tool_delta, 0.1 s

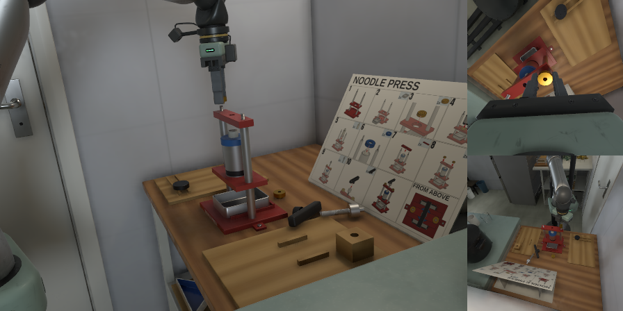R -44 135 903, 0 100 0, 14 0 99, 29. Base. Camera 395, -3 29 96, 100 10 0

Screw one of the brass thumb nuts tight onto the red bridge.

R499500510500500499472 B500500500
